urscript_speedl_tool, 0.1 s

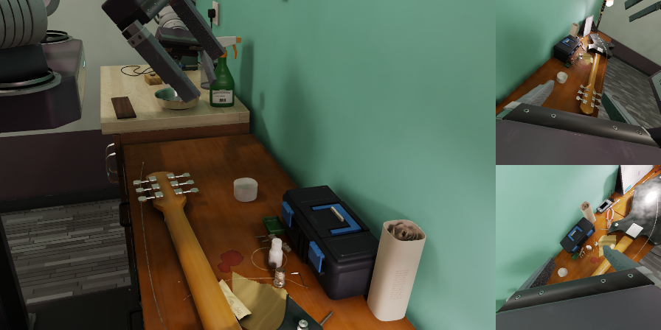R -61 148 595, 61 79 8, -23 27 -93, 110. L -132 272 1007, 33 56 -76, -86 -17 -49, 110. Camera 1251, 1 45 89, 100 -3 0

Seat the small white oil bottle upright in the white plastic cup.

speedl(in_tool([-0.035, 0.036, 0.202, 0.11, -0.12, -0.49]), a=5) # right
rq_move(7) # right
speedl(in_tool([0.000, 0.000, 0.000, 0.00, 0.00, 0.00]), a=5) # left
rq_move(0) # left
